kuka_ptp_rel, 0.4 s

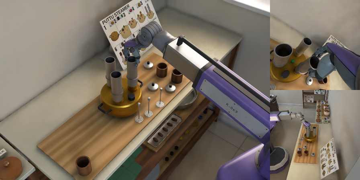R joints -16 101 134 -4 -65 6, 735 203 274, -1 0 -100, 98 18 -1, 41, tips 15 17 122, 25 73 123, 7 74 123, -7 29 64, -17 31 56. Torso joints 700. Base. Camera -201 689 1148, 62 -33 -71, -48 -88 -1

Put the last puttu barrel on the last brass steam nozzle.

PTP_REL {A1 0.00, A2 -1.66, A3 -3.1, A4 -0.05, A5 1.66, A6 0.12}
GRIP(26.0)
SET_thumb({thumb_x 1.3, thumb_y 0.9, thumb_z -0.9})
SET_index({index_x -1.1, index_y -1.0, index_z -0.8})
